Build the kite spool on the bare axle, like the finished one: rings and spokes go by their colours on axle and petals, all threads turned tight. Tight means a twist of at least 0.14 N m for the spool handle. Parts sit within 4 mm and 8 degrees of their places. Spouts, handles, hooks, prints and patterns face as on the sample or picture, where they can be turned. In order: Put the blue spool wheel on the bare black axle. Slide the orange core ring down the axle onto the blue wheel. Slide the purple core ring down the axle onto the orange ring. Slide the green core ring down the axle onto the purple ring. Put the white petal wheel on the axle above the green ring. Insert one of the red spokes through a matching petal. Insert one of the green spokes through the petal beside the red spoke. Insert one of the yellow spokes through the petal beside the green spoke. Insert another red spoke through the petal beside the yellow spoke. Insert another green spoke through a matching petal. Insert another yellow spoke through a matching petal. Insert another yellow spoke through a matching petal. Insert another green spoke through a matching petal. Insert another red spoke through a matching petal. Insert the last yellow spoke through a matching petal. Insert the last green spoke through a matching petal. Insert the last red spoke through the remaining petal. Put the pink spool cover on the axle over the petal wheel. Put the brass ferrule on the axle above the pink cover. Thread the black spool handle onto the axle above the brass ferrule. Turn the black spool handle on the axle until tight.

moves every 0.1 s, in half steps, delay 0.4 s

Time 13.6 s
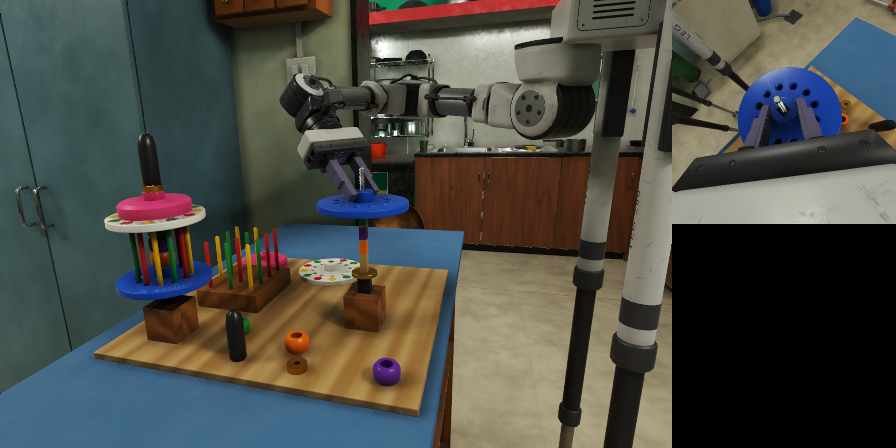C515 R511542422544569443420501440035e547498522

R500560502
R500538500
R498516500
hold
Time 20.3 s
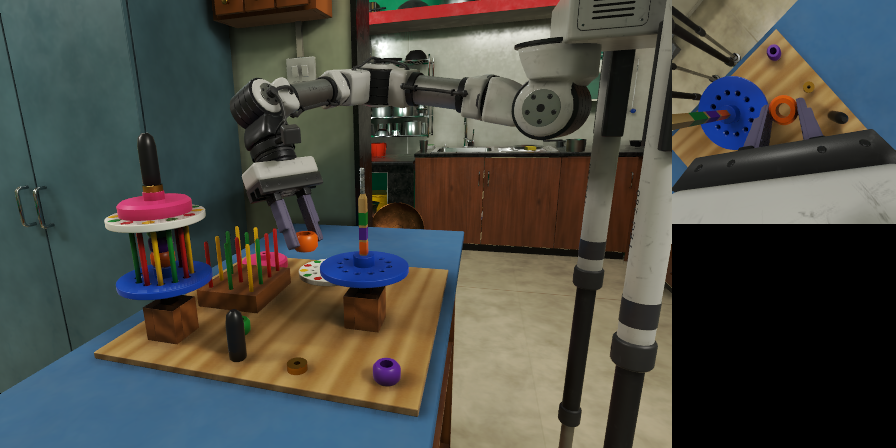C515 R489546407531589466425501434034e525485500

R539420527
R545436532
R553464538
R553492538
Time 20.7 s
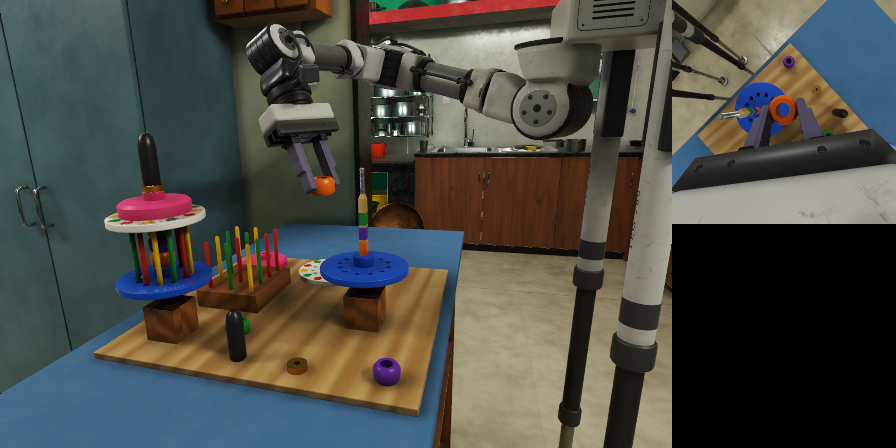C515 R497523413531589466425501434034e533475505

R541512529
R523522517
R510516506
R502506502
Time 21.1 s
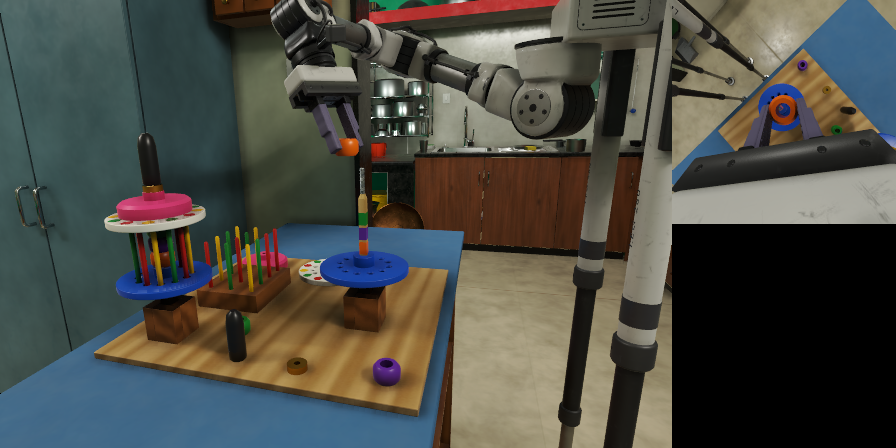C515 R508517421531589465425501434034e543471512

hold
hold
R500514500e502500502
R500532500e500508504
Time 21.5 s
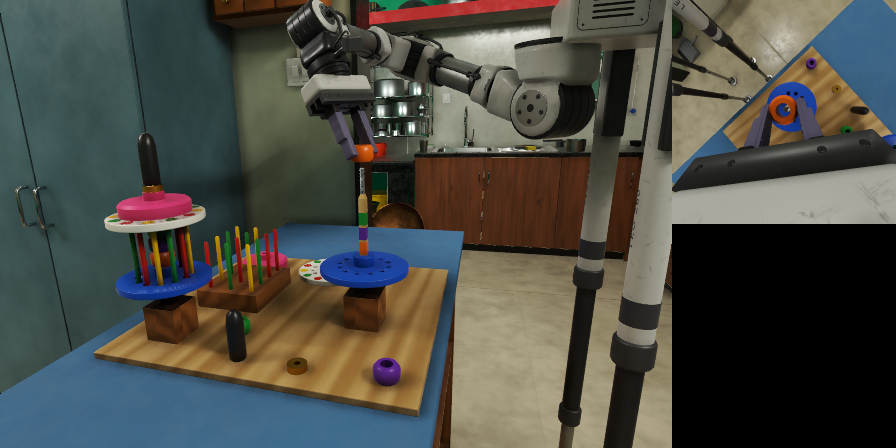C515 R510520422532588466425501434034e546473515

R498550500e498518506
R498562500
R500560500
R500558500
R500566500
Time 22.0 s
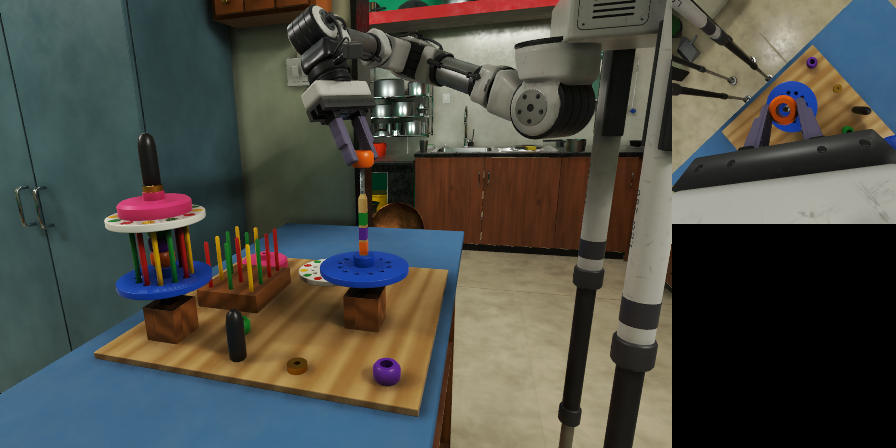C515 R510526422532588466425501434034e546475516

R500578500
R500584500
R500582500e492528502
R500562500e494522502
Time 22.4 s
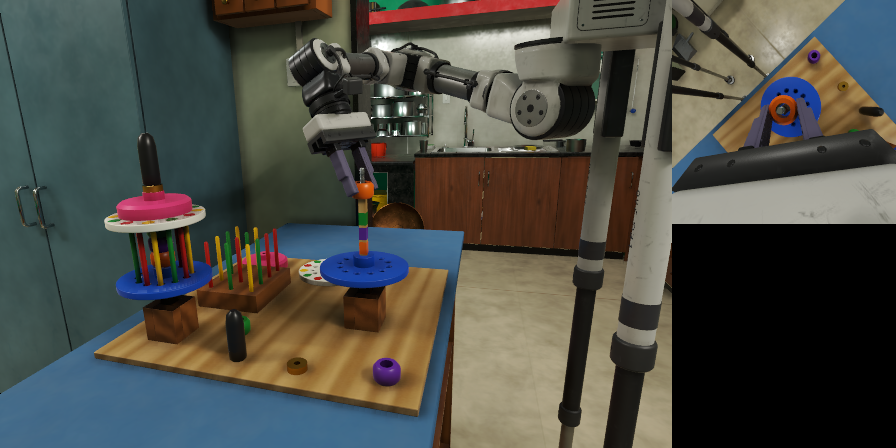C515 R510540422532588465425501434034e544481517

R500540502e496514500
R500520502e498508500
hold
hold
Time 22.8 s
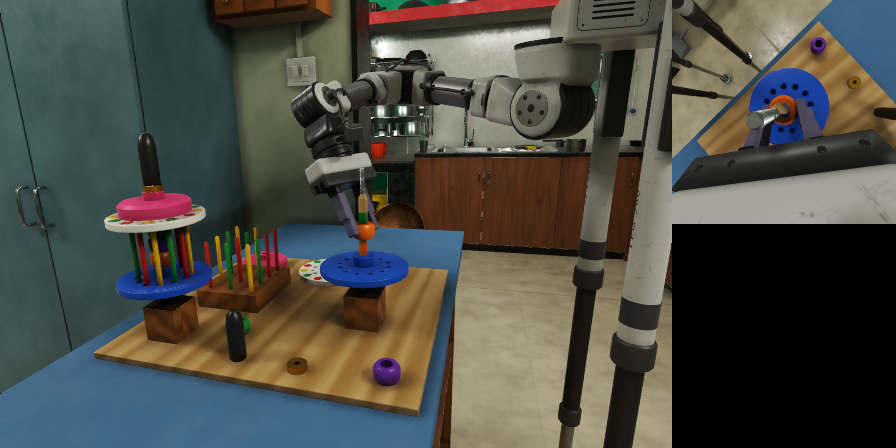C515 R511555422532588466425501433034e542489517

hold
R498502500500502500526
hold
hold
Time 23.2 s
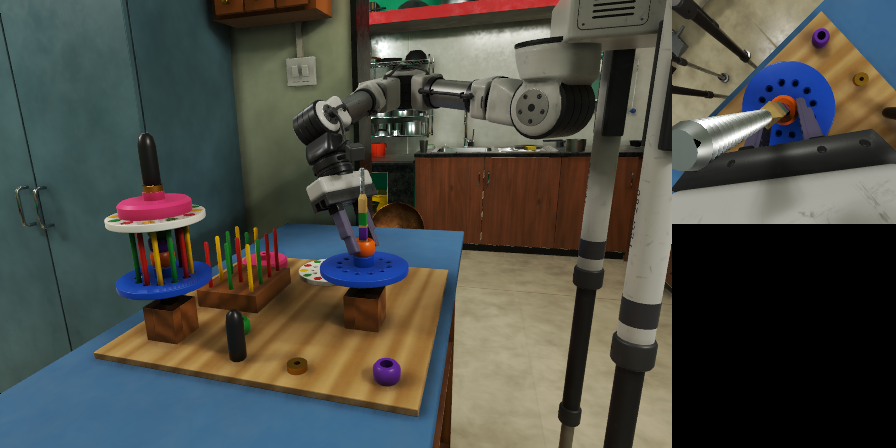C515 R511559422532588466425501433034e541490517

hold
hold
hold
hold
hold
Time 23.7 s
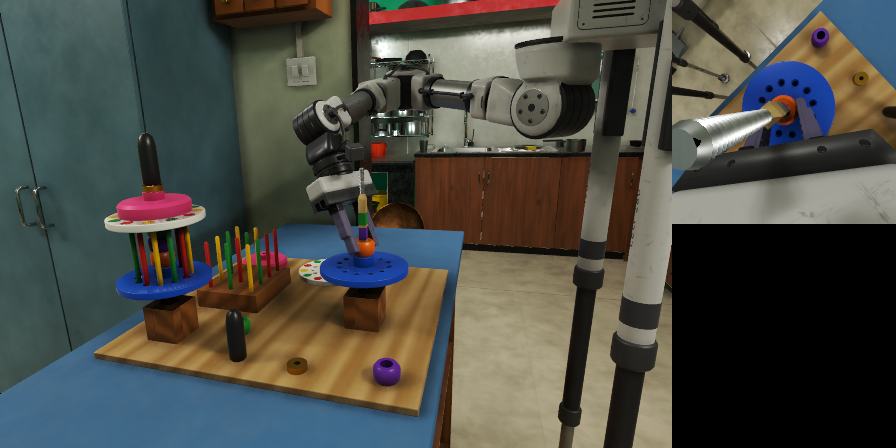C515 R511559422532588465425501434047e542490517

R500488500
R502470500
R502442500
R500416500500498500500
R500400496
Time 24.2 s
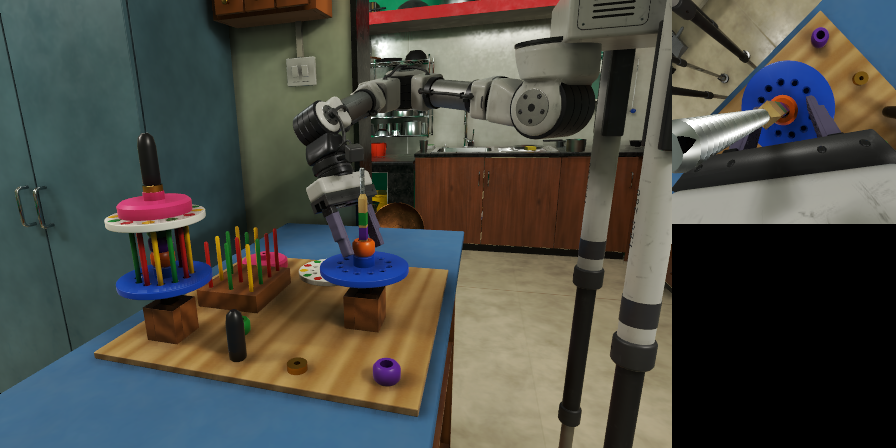C515 R511558422531588465425501434060e542489517

R502394490498498498500
R503396484498496498500e499454484
R503400478498494498500e491458478
R503420466496490496500e479470471
